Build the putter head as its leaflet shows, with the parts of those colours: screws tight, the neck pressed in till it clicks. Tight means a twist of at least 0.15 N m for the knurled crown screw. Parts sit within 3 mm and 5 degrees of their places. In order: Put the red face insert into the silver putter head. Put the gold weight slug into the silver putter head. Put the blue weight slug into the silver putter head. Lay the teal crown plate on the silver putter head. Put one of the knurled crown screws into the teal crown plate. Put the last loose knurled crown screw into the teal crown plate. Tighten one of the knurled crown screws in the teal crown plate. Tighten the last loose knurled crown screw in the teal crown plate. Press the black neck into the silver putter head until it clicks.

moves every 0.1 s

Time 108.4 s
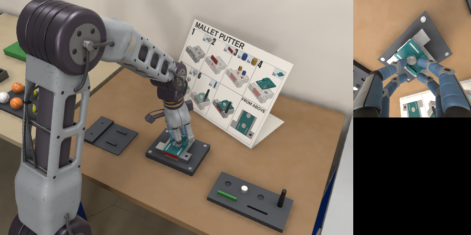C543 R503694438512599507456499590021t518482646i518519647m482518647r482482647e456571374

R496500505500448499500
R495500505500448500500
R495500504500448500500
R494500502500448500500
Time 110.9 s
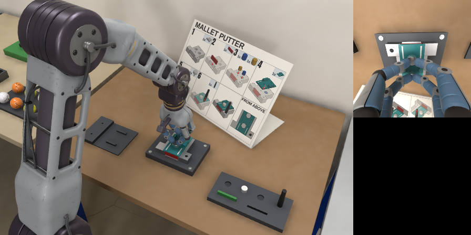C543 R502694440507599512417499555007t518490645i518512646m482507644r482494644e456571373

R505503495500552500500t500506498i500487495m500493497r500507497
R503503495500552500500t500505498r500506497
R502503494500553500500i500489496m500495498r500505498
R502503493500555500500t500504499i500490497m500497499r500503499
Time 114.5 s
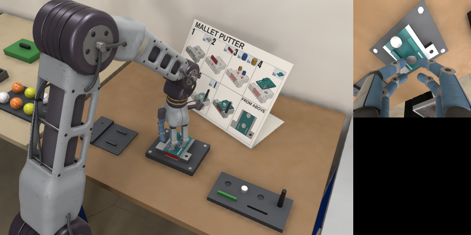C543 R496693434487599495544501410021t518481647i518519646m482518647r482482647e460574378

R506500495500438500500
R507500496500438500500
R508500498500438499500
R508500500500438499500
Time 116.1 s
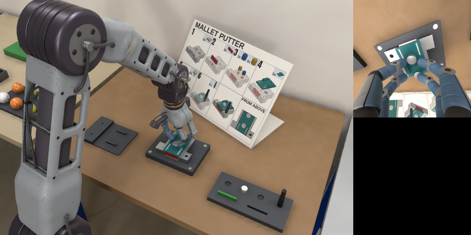C543 R503694439509599511426499567021t518481647i518519646m482518647r482482647e456571373

R494500503500448499500
R494500502500448499500
R493500500500448500500
R493500499499448500500
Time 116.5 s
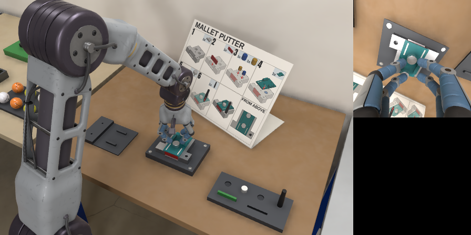C543 R500693440500599515400500499021t518481647i518519646m482518647r482482647e457571373

R494501499500453500500
R496501499500462500500
R498501499500477500500
hold
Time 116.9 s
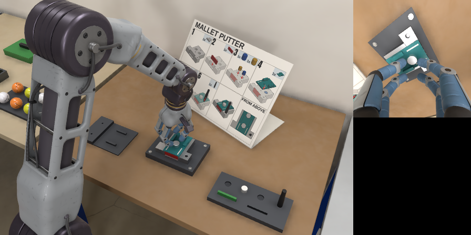C543 R497694440493599513415500447021t518481647i518519646m482518647r482482647e458572374

hold
hold
R500502499500501500500t500504500i500497500m500496500r500504500
R500504500500502500500t500505500i500496500m500495500r500505500
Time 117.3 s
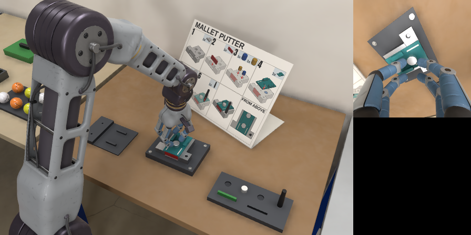C543 R497694440492599513415500447019t518483647i518518646m482517647r482483647e458572374

R500503500500504500500t500505500m500495500r500505500
R501501500500507500500t500501500i500496501m500496500r500504500
R502501501500517500500t500503498i500496498m500496498r500504498
R503501502500529500500t500507497i500492497m500493497r500507497
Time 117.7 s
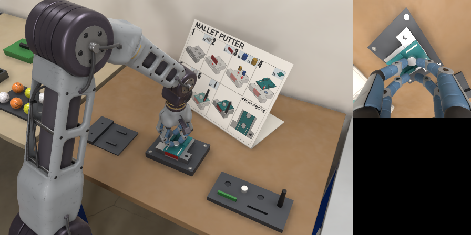C543 R498695440495599514407500463015t518485646i518515646m482512646r482488646e458572374

R505501502500541500500
R506500501500549500500t500507498m500495498r500505498
R507501500501553500500i500493498m500496499r500504499
R506501499501552500500t500504499i500492497m500496498r500504498
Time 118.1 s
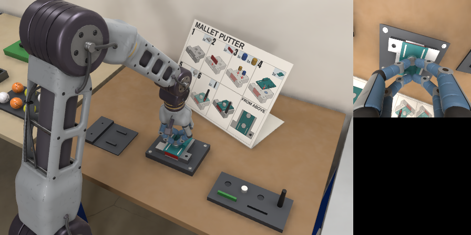C543 R501694440504599514405500531007t518490645i518513645m482507644r482493644e457571373

R506502498501552500500i500491497m500495498r500505498
R506502497500552500500t501506498i500490496m500494497r500506497
R505502496500552500500i500488495m500493497r500507497
R504502495501552500500t500507497i500487495m500492496r500508496
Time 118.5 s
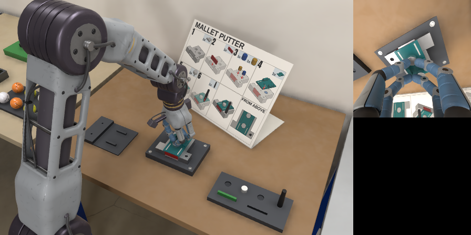C543 R503694438512599507451500587007t518490645i518513645m482506644r482494644e456571374

R503502494501553500500
R501502493501555500500
R500502493500557500500
R499502493500559500500
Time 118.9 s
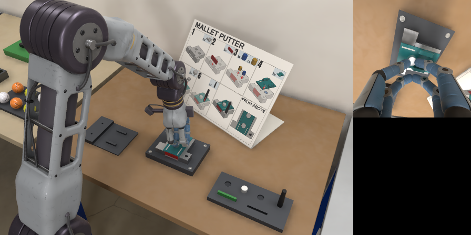C543 R504694435513599497527499596007t518490645i518513645m482506643r482494643e456572376

R498502493500560500500
R496502493500561500500
R494502494500562500500
R493502495500562500500
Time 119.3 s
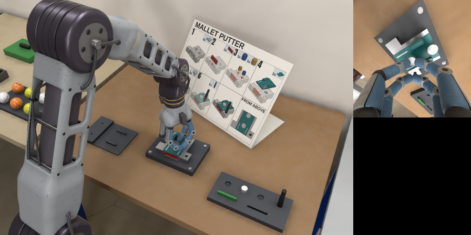C543 R501694433506599489591499541007t518490645i518513645m482506643r482494643e458573378

R492502497500562500500
R492502499499562501500
R492502501499562501500
R493502502500562501500
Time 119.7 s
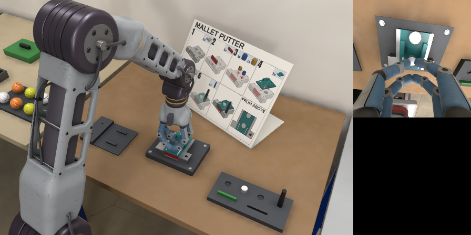C543 R498694433494599489590501456007t518490645i518513645m482506643r482494643e460574379

R493502504500562500500
R494502505500562500500
R495502506500562501500
R497502507500562501500
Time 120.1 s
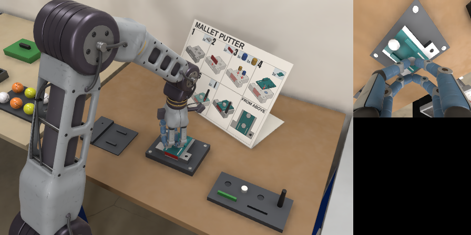C543 R496694435487599498523501403007t518490645i518512645m482506643r482494643e460574378

R499502508500562501500
R500502508500557501500
R501502506500547501500
R501502504500531501500
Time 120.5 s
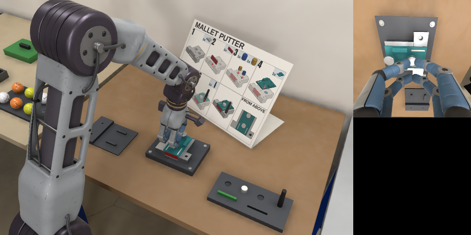C543 R496694438488599507456501410007t518490645i518512645m482506643r482494643e460573376

R500502502500515500500
hold
hold
hold
R500500500t501507497i500488495m500493497r500507497
